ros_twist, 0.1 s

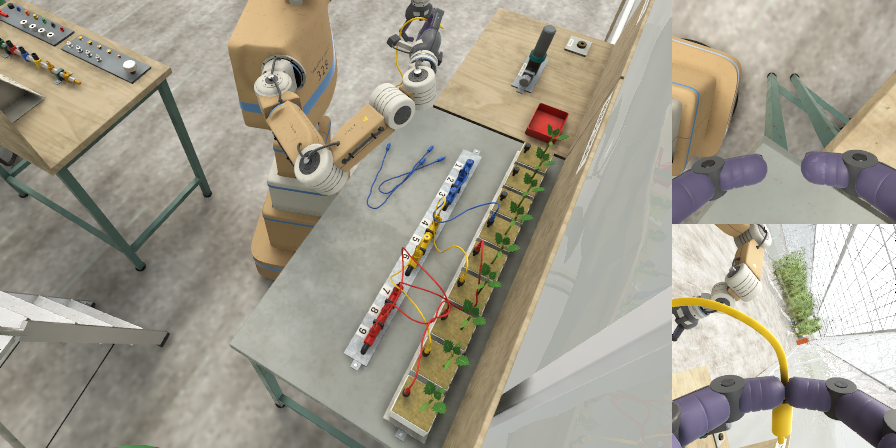R 375 -135 1432, 0 100 0, 34 0 94, 0, tips 0 -8 130, 0 7 131. L 360 330 1035, 7 0 -100, 94 34 6, 18, tips 0 18 130, 0 -17 131. Base. Camera 339 -1115 2083, -10 51 -85, 98 19 0

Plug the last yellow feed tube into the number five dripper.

right_twist: {linear: {x: -0.002, y: 0.005, z: 0.073}, angular: {x: 0.00, y: 0.00, z: 0.00}}
right_gripper: {position: 0.000}
right_thumb: {thumb_x: 0.000, thumb_y: 0.000, thumb_z: 0.000}
right_index: {index_x: 0.000, index_y: 0.000, index_z: 0.000}
left_twist: {linear: {x: 0.000, y: 0.000, z: 0.000}, angular: {x: 0.00, y: 0.00, z: 0.00}}
left_gripper: {position: 0.018}
left_thumb: {thumb_x: 0.000, thumb_y: 0.000, thumb_z: 0.000}
left_index: {index_x: 0.000, index_y: 0.000, index_z: 0.000}
cmd_vel: {linear: {x: 0.000, y: 0.000}, angular: {z: 0.00}}
